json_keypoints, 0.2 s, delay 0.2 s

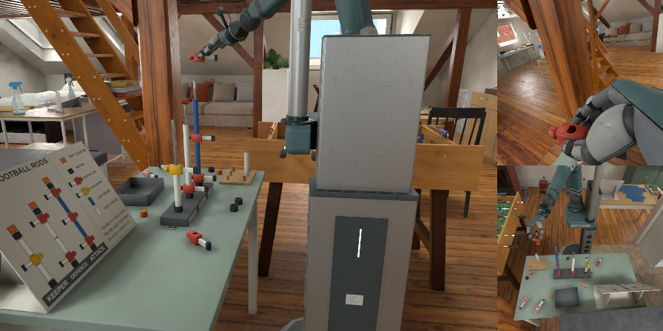R 332 537 509, -18 77 -62, 97 23 0, 17, tips 16 31 124, 21 63 125, 4 63 125. Base. Camera -1058 171 504, 95 13 -28, 13 -99 0
{"arm": {"points": [354.1, 444.8, 583.2, 314.3, 532.3, 509.0, 350.5, 541.0, 509.1], "thumb": [15.6, 30.5, 124.2], "index": [21.3, 63.1, 125.2], "middle": [4.3, 62.6, 125.4]}, "base": [0.0, 0.0, 0.000]}

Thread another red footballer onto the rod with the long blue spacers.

{"arm": {"points": [352.3, 444.2, 584.0, 320.0, 533.5, 509.8, 341.7, 538.7, 509.9], "thumb": [16.4, 43.1, 120.8], "index": [20.7, 56.5, 123.2], "middle": [4.5, 57.9, 124.1]}, "base": [-89.8, 0.6, -0.014]}
